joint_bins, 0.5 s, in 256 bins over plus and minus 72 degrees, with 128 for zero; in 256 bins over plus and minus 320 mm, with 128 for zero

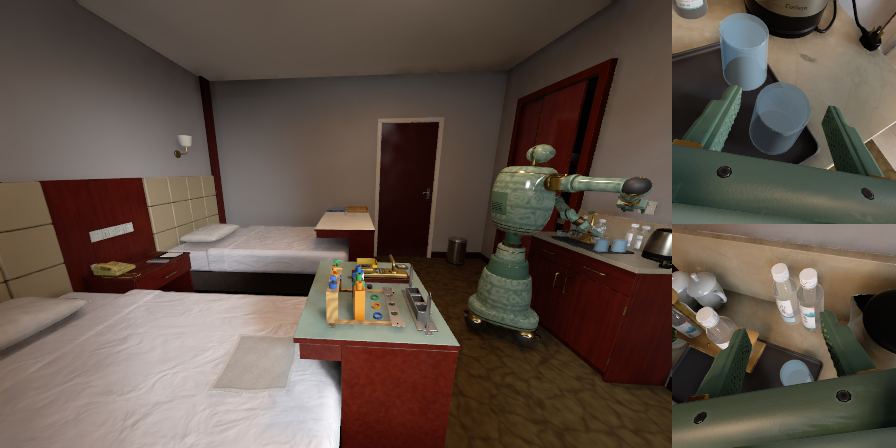R joints 101 78 -109 126 53 -30 -128, 507 -265 1086, 74 42 -53, 50 -87 0, 62. L joints 76 -12 -117 89 29 -72 -62, 403 -214 911, 63 -53 -57, -64 -77 0, 73. Torso joints 379. Base. Camera -1314 -1737 1342, -4 97 -23, 100 4 -1

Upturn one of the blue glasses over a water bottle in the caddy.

128 128 128 128 128 128 128 143 118 125 128 111 118 140 120 169 128 128 128 128
